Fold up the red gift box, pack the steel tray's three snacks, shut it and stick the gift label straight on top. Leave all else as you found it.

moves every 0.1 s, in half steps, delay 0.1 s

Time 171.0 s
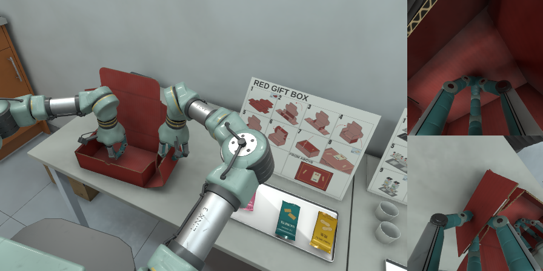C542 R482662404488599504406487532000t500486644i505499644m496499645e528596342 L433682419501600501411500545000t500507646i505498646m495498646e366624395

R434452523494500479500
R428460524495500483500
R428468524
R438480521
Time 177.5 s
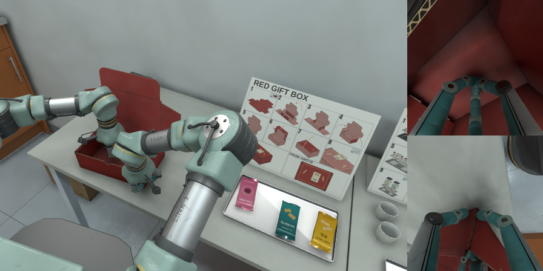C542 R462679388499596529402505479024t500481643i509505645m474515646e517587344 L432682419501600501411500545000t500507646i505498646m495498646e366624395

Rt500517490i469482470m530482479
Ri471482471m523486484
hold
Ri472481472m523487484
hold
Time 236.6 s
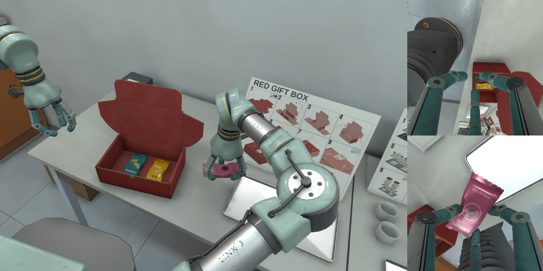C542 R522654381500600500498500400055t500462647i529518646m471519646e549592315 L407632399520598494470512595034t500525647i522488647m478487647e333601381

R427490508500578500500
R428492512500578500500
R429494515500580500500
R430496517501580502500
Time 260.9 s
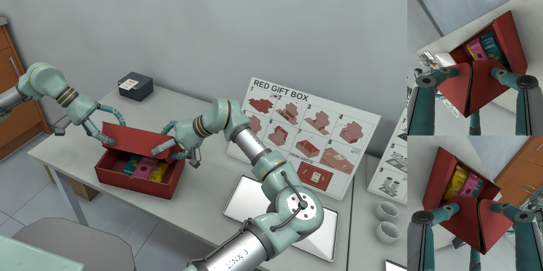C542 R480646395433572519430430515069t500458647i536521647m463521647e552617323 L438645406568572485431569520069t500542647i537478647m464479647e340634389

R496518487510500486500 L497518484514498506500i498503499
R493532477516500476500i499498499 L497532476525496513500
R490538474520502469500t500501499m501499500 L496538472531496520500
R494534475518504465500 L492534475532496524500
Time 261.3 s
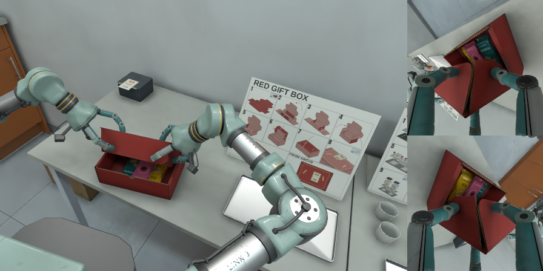C542 R480650393440576524423437511069t500458647i537521646m463522646e553616321 L438650404564577494427563526069t500542647i537479646m463479647e339633389

R509528476514506464500 L478528484530494524500t500499499
R518524476508508464500t500501500i499500500m500499501 L471524488525492526500m501501500
R512524477504508465500t500504500i493497499m506495499 L477522486521492527500
R502522479500508466500t500505500i492496499m509493499 L488522483517492528500i497501500m502503499
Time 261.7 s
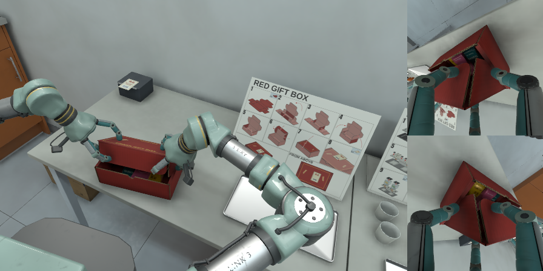C542 R482656389460585533411454510070t500459646i537520646m461524647e554612319 L434655401551585511417545533070t500541646i537480646m462477647e338629388

R493520477494510466500t500499501i500501501m502497500 L495520476512492532500t500501500
R492516473486510469500m502496500 L496516472504490534500m503504499
R489514464477508474500i502503501m503496500 L495512464494492533500t500501501
R489512464471506482500i500502500 L493510463482494531500i497500500m505503500
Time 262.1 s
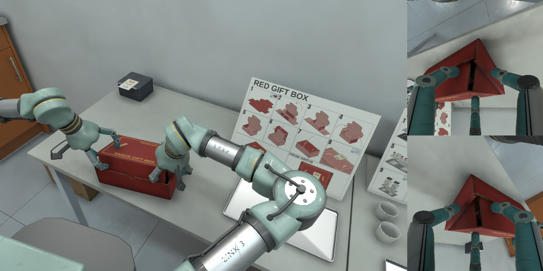C542 R482660385480593531405474516070t500459647i537520647m460523647e550605322 L432659398532593519408526530069t500542646i536480647m461479646e344622390

R490510474464504486500m506496500 L496510472474496531500i500499500m504502500
R492510488461502489500i500500499m506497499 L500508485471498528500i501499500
R496508495460500492500 L503508495470498526500i502499500
R497508499465500496500 L501506497472500519500m500499500
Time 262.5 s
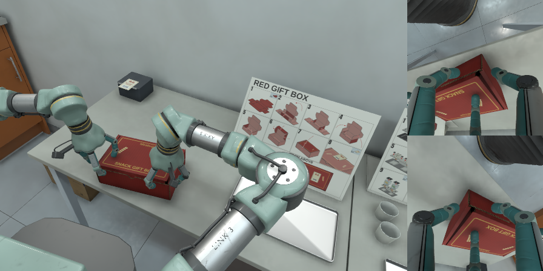C542 R481662380489599510404487523068t500458647i536521647m463520647e543600329 L431662393514599504404513525066t500542647i535480646m465481646e353617392

R497508499477500499500 L499506498481500512500m499498500
R499506498485500500500 L499506498487500506500m498498500
R499504498m502500500
R499496496 L499494498m498499501
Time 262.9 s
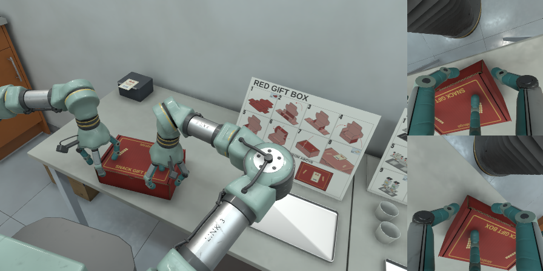C542 R480663380490599496403491524067t500458647i536521646m465520646e538599334 L431663393507599492403508523067t500542647i536479646m465480646e358616393

R499480496498500501500 L499478498
R499456498m501501501 L499454498
R499432498m499501501 L501432497
R509426501503490501500t500507499i495497500m505497500 L497432511t500493500i494503500m506503500
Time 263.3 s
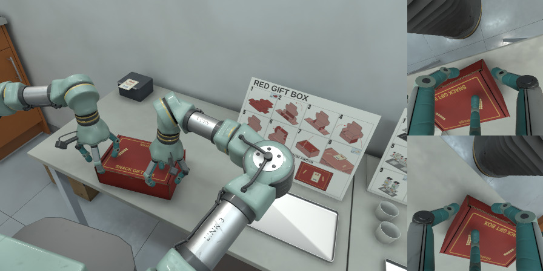C542 R481659380490599495403491525066t500458647i536521646m466520646e537597334 L431658393506599491403508523068t500542647i536479646m463479647e358614393

R532438509507466502500t500513500i490494501m510494500 L491458547t500487500i490506500m511506500
R556454518511444503500t500512500i490494500m510494500 L485486580505508496500t500487500i490506500m511506500
R568464523514432504500t500512500i490494500m510494500 L482502598519526492500t500487500i490506500m511506500
R570464524514430504500t500512500i489494500m510494500 L480506598531544486500t500494500i496502500m505503500
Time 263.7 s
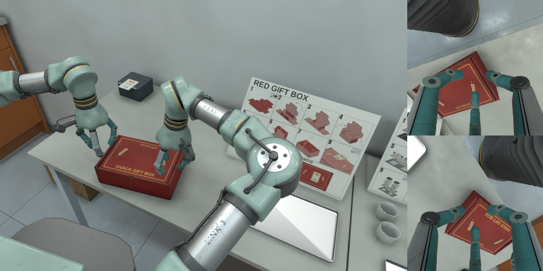C542 R487648382489599497401489501044t500471647i528516647m475515647e538591330 L429652402507599493404509527045t500529647i527485647m473485647e358607392

R569462521514428504500t500505500i490494500m505497500 L479506594541556485500t500496500i496502500m505503500
R567462519515430502500t500505500i495497500m505497500 L476504593546558488500t500497499i497501499m503502499
R560466519515434500500t500502499i498499499m502498499 L476506593550560491500t500491496i490506496m511506495
R551470518513444500500t500510496i490494495m511493495 L477508595551560495500t500499500i499500500m501501500
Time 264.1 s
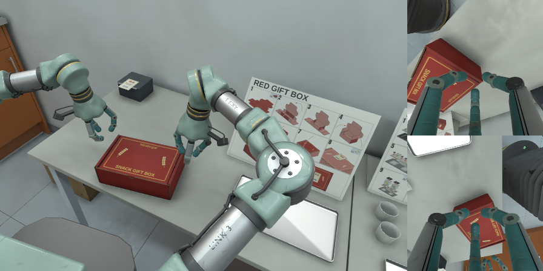C542 R500642387487599501410488457025t500480647i518510647m482510647e541590325 L426653421517598514420505560032t500523646i521487646m479488646e351608391

R540476513510456499500t500503499i496498499m504498499 L478510597554560498500t500495499i494504498m507504498
R525484507506472500500t500507497i490494495m510495495 L478510597554558500500t500504502i502499502m496498502
R513490502504486499500t500496502i504502502m496503502 L477508595556556504500
R504496499502494499500 L478508597557552508500
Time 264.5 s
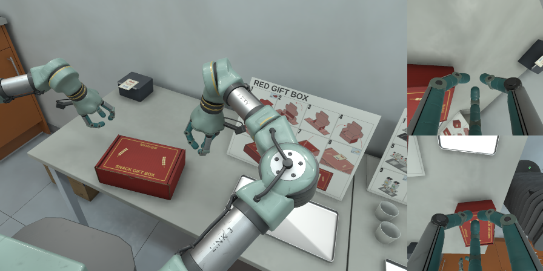C542 R507638390486599503424491435008t500487644i510506643m491506643e542588323 L422655440528589537448482583024t500520646i518490645m483490645e343613389

L478510597560550511500m498499501
L480512598561548515500
L478512599564546518500
Rm499500501 L481510600565542520500
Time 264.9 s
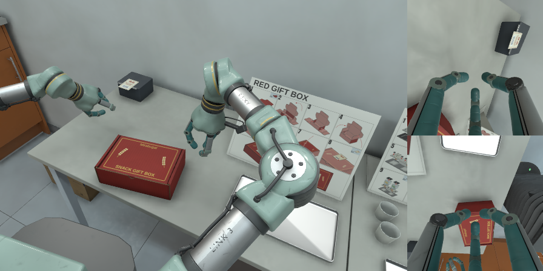C542 R507638390486599503426492434020t500482646i516509646m485509646e542588323 L418657459536574557479447582030t500523647i519489646m480489647e338620388

L479512601565540522500
L483516601564536524500
L489524600567532527500e526552511
L502530594560526525500e545550516
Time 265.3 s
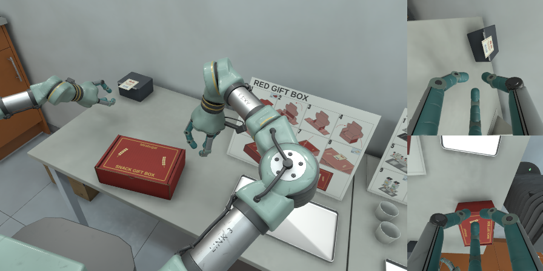C542 R507638390486599503425492434021t500482646i516509646m484509647e542588323 L415659479543553573507418556030t500523647i519489646m480489647e337628388

L513538582539516517500e563536520
L523538566
L523532547
L517520528
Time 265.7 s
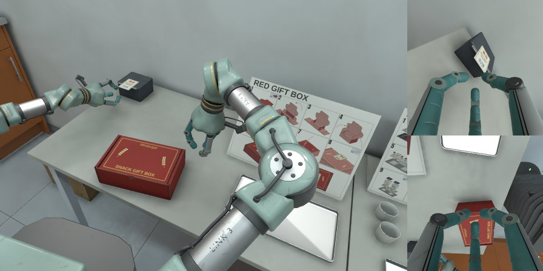C542 R507638390486599503425492434021t500482646i516509646m484509647e542588323 L417666494546541579521409535030t500523647i519489646m480489647e346635391

L508508512
hold
L499496496502500499500
hold
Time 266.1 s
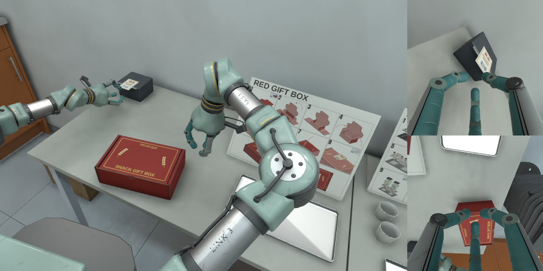C542 R507638390486599503425492434021t500482646i516509646m484509647e542588323 L418668497546541579521409535030t500523647i519489646m480489647e352636392

hold
hold
L501498496
R500496500
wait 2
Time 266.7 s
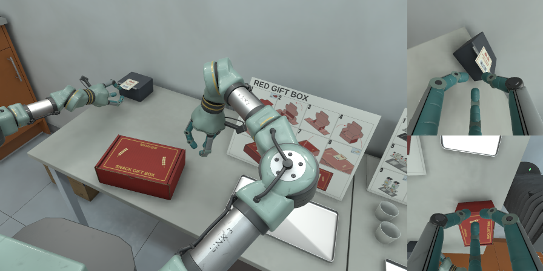C542 R507638390486599503425492434021t500482646i516509646m484509647e542588323 L418668497546540579521409535030t500523647i519489646m480489647e351636392

hold
L506496506
L513496521
L520494530
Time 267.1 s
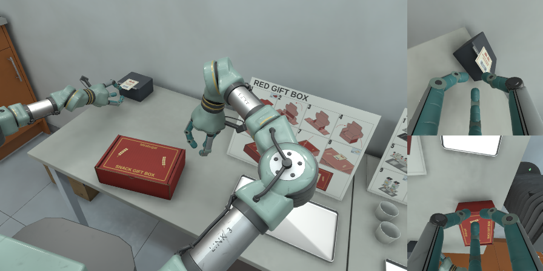C542 R507638390486599503425492434021t500482646i516509646m484509647e542588323 L418668498546540579521409535030t500523647i519489646m480489647e352636392

L518492532500500500500t500495500i497502500m504502500
L515492529i496502500m505503500
L513494523t500494500i496502500m505503500
L510496512t500494500i496502500m505503500
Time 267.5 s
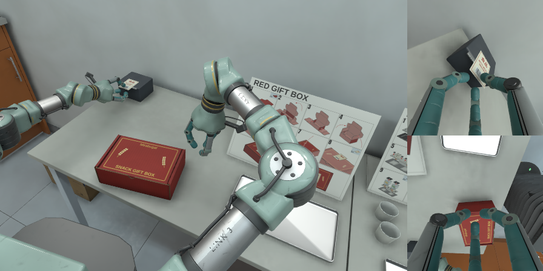C542 R507638390486599503425492434021t500482646i516509646m484509647e542588323 L422668505546541579521409535024t500519647i517490647m482490647e363636394

L505496503500500500500t500495500i496503500m505503500
Lt500494500i496503500m505503500
L500494494i496503500m505503500
Lt500498499i498501499m502501499
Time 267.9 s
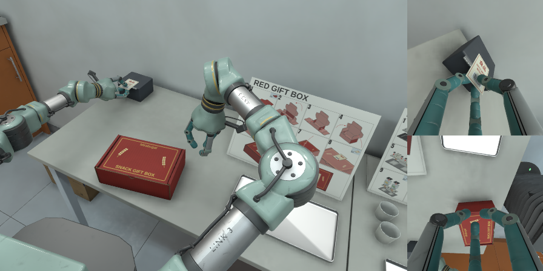C542 R507638390486599503425492434021t500482646i516509646m484509647e542588323 L423668507546541579521409535011t500512647i513493647m488493647e370637395

Lt500496497i495503497m506503496
L498494494t500493496i492504495m508505494
Lt500494497m507504496
hold
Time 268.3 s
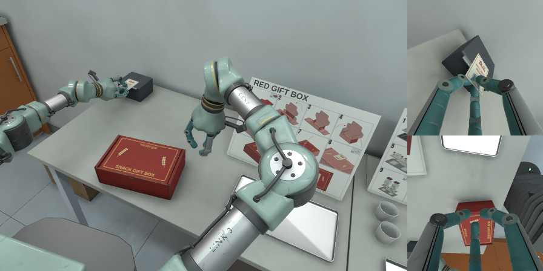C542 R507638390486599503425492434021t500482646i516509646m484509647e542588323 L423667507546541579521409535003t500510646i508495645m493495645e370637395

Li496503498
hold
hold
L496484489
